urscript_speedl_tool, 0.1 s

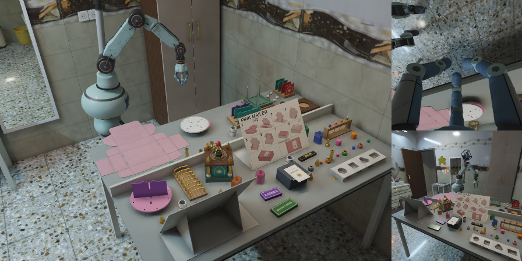R -143 1109 2278, -1 100 0, 91 0 -42, 21, tips 0 -19 147, 16 9 146, -16 9 147. Base. Camera 1271, -2 56 83, 100 4 0

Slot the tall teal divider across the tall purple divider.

speedl(in_tool([0.000, 0.000, 0.000, 0.00, 0.00, 0.00]), a=5)
rq_move(216)
set_thumb([0.000, 0.000, 0.000])
set_index([0.000, 0.000, 0.000])
set_middle([0.000, 0.000, 0.000])
set_base([0.307, 0.091, -0.23])
